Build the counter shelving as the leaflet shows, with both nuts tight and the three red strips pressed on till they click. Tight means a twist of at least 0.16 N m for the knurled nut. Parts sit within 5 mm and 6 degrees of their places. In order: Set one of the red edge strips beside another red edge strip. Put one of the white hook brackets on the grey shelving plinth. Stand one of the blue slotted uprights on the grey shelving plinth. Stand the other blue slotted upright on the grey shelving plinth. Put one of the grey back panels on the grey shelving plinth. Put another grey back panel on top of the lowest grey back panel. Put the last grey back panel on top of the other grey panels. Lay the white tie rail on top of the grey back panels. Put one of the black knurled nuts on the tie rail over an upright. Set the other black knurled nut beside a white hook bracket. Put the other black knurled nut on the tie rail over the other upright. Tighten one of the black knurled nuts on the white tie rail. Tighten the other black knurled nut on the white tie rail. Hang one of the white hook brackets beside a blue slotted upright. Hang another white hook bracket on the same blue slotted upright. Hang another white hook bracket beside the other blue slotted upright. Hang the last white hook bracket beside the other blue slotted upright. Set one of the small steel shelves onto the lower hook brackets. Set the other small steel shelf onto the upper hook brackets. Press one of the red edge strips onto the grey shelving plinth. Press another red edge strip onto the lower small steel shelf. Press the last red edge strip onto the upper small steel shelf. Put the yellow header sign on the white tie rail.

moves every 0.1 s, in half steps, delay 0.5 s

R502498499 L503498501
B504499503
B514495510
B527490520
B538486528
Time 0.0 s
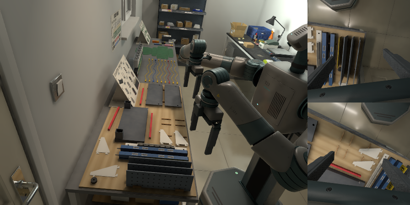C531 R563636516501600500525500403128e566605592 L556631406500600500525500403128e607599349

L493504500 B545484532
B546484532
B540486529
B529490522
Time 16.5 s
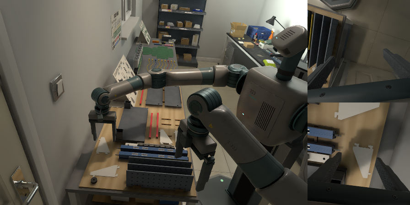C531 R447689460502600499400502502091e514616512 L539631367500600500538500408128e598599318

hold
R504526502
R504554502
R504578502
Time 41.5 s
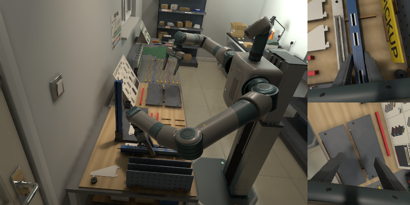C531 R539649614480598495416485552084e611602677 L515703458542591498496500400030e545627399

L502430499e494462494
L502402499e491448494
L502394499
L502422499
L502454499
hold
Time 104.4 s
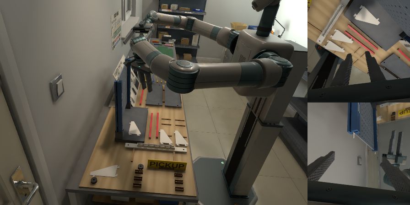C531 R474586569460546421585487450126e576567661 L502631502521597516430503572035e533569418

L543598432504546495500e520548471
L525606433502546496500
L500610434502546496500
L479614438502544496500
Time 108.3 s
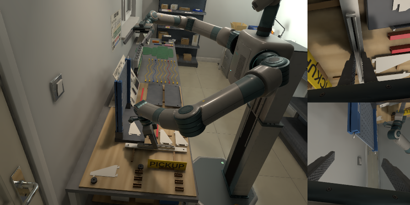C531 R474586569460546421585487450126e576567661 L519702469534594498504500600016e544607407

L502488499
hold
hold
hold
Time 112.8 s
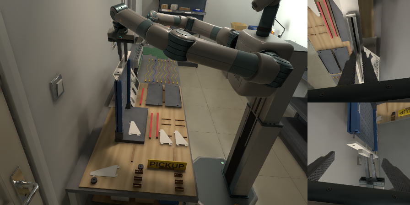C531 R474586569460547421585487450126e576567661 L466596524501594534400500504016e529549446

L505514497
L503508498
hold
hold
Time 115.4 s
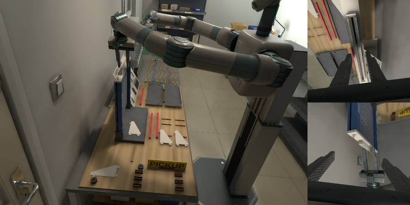C531 R474586570460546421585487450126e576567661 L466606524501594534400500504036e528554443

hold
hold
hold
hold
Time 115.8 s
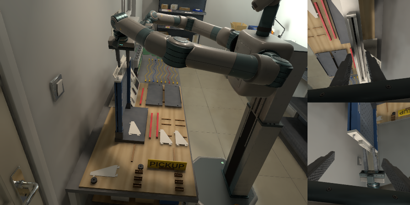C531 R474586569460546421585487450126e576567661 L466605523501594534400500504036e528554443

hold
B496500500
B486500500
L506496499500500500500 B475501500
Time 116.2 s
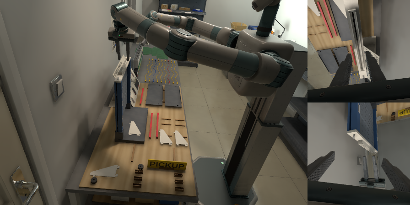C531 R474586570460546421585487450126e576567661 L466595524501594534400500504036e529548446

L512492497 B474501499
B484500499
B495501495
B499503486
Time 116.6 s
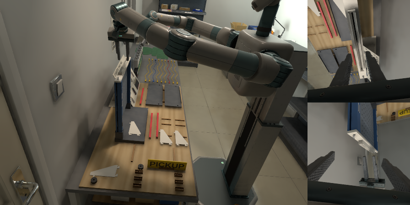C531 R474587569461547421585487450126e576567661 L466595524501594534400500504036e530548446

B499506474
B498508462
B497511451
B495512442
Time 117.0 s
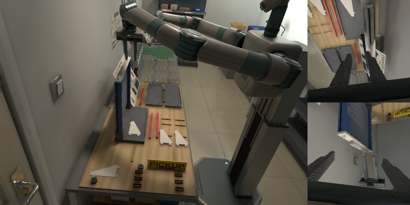C531 R486585569460546421585488450126e586567661 L477593523501594534400499504036e539547445

B494514434
L498502497 B494515428
B495517422
B495518419
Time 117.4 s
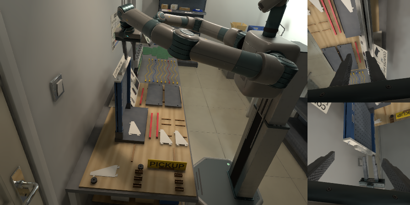C531 R486588579456547424582486444126e596567664 L475596534504594534401501511036e535548452

B495519417
B494518417
B494517419
B494516423
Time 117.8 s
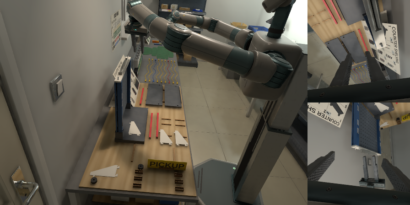C531 R505586604442546433570487430126e627567668 L486594562510594533404500529036e528548471

B495516428
B495514435
B496512443
B497510453
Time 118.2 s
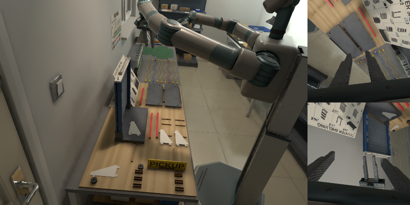C531 R532586631428546449552487416126e666567664 L504595594517594530414500551036e523548495

B497508463
B498505475
B499503487
hold
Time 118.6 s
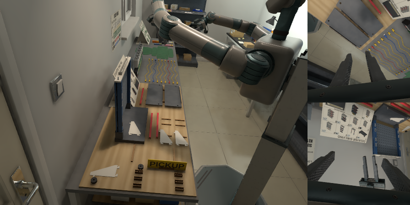C531 R562586648419546465533487407126e699567653 L526595618523594525426500568036e525548518

hold
hold
hold
hold
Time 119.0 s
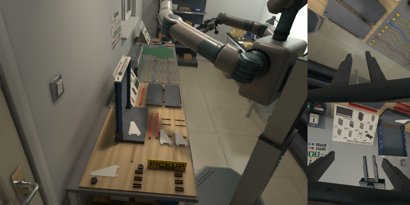C531 R579586655415546474523487403126e716567645 L540595629526594522434500575036e528548530

hold
hold
L498500489500500500504
L492512451498496501500
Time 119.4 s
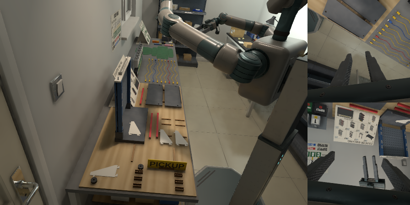C531 R579586656415546475522487403126e716567644 L540595630526594522435500576036e528548531

L483524410498490501500
L475534373497486502500
L472538358496484500500e412514373
L472540353495484499500
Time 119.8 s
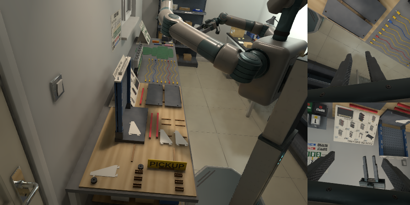C531 R580586656415546475522487403126e717567644 L541595630526594522435500576036e528548530

L473542355493484500500
L474542357493486500500
L474542357494486501504
L474540357494486501500e458518376
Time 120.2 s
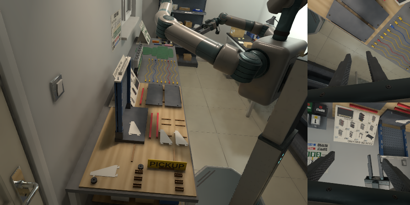C531 R580586656415546474522487403126e716567644 L539598620524594523432500573040e518549520

L473542355494484501500e465516372
L472540353493484500500e472516372
L473542355493484500500e478520375
L474540357493484500500
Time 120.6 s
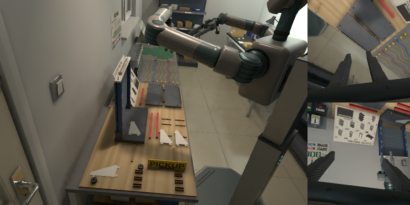C531 R580586655415546475522487403126e717567644 L534605597521595522425501566040e506552498

L474542357493486500500
L474542357494486501500
L474542357494486501504
L472542358492484502500
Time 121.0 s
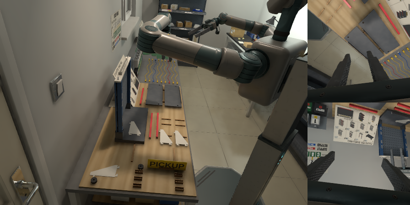C531 R580586655415546474522487403126e716567644 L530612574518596522420502559044e500554476

L474540357491484501500
L473540359494484501500e528524373
L475540358494484501500e536524371
L475540358494484501500e544524368
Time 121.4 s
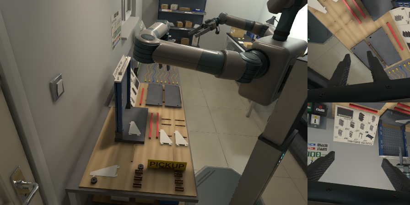C531 R579586655415546474522487403126e716567644 L525618552516597520415503552044e498558454

L473540359494484501500
L468544363494484501500
L461548367494484501500
L448554372492484502500
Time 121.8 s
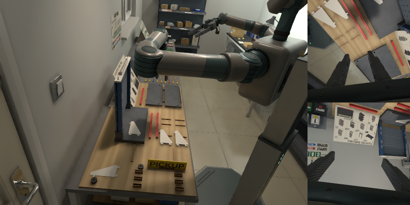C531 R579586655415546475522487403126e716567644 L521625529513597518410504544048e501563432

L437558381492484502500
L427562387492482502500
L421564393492482502500
L418564395492480502500
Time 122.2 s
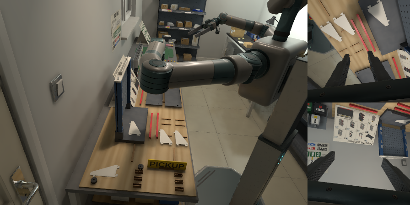C531 R579586655415547475522487403126e716567644 L516632506511598517407504536048e509568410

L416564396493482504500
L416566396493482504500
L418566395493482504500
L416564396493482504500
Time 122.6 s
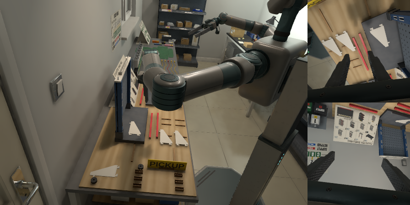C531 R579586655415547475522487403126e716567644 L507642487509599514404505527048e519572394

Re497500502 L416564396493482504500e512508488
L416564396493482504500
L416564396493480504500
L417564398493480504500
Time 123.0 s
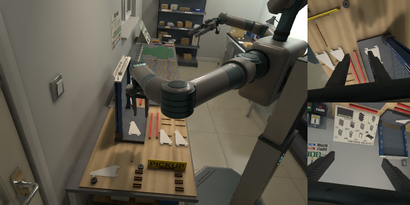C531 R579586655415547475522487403126e716567644 L493653470507599511402505517048e525573386

L419566397493480504500
L417564398493482504500
L417564398493482504500
L417564398493482504500
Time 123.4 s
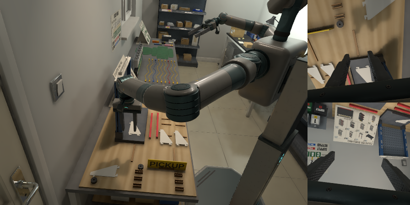C531 R579586655415547475522487403126e716567644 L479664453505600509400504506048e528574383

L417564398493482504500
L417564398493482504500
L420560403493482504500e447518567
L441542430
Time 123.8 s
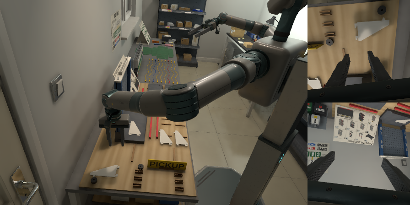C531 R579586655415547475522487403126e716567644 L466675436503600506400503495048e527574385

L466520462496492505500
hold
L499498498
hold
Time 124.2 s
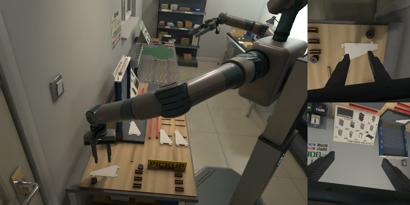C531 R579586655415547475522487403126e716567644 L454684422502600503401502486048e521576392

hold
hold
hold
L505498504
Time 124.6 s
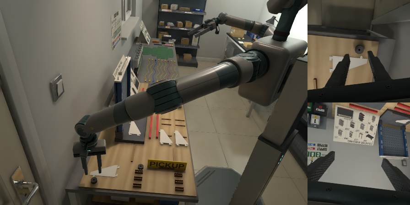C531 R579586655415547475522487403126e716567644 L445691411501600500402501479048e516578398

L506498506
hold
hold
hold
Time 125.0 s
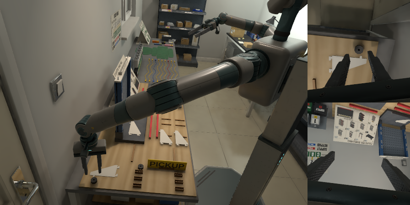C531 R579586655415547475522487403126e716567644 L445691411500600500402500479048e516578398

L502514499500488500500
L501534495500476500500
L500556493500470500500
L499568494500470500500
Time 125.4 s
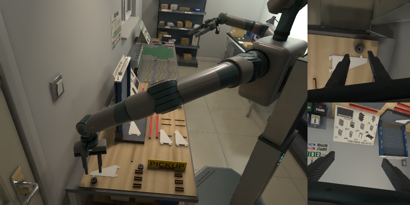C531 R579586655415547475522487403126e716567644 L445691411500600500402500479048e516578398

L500568496
L501558497
L502536499
hold
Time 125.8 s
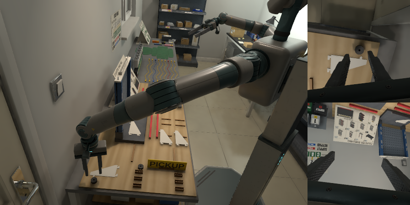C531 R579586655415547475522487403126e716567644 L445695411500600500404500472048e515579400

hold
L503498498498498501460
L504498500500498500460
L503498501500500500460
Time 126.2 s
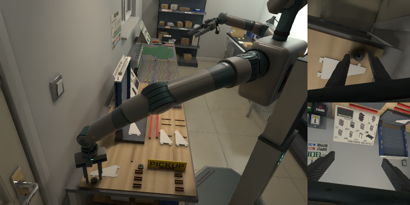C531 R579586655415547475522487403126e716567644 L445705411501600500407501462048e511585407

L503496501500500500490
L502492499500500500490
L502472499500500500490
L502448499
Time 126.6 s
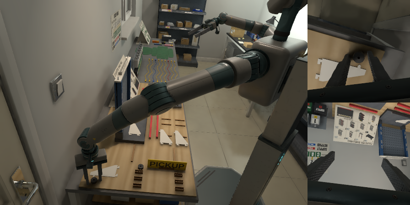C531 R579586655415547475522487403126e716567644 L445707410500600500408500461031e511586408

L503430501
L504426502
L504444500
hold
L502488499500500500500
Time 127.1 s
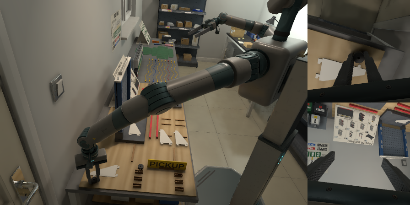C531 R579586655415547475522487403126e716567644 L445706410500600500408500461027e511586408

hold
hold
L503496501
L499478517
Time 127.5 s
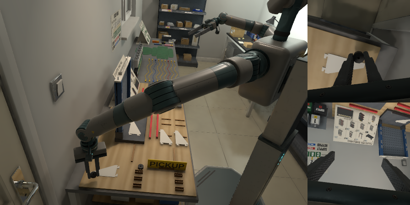C531 R579586655415547475522487403126e716567644 L445696410500600500408500461027e514580401

L492448549500502500500
L485418579
L479400597500504500500
L478394602
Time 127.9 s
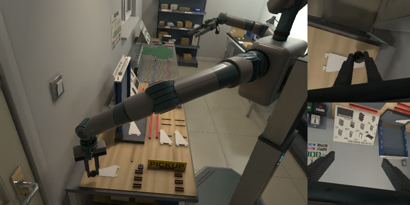C531 R579586655415547475522487403126e716567644 L444695410500600500408500461027e515580400

L478392602500504500500
L478392602500504500500e476476533
L479392601500504500500e473474540
L478392602500504500500e472472550
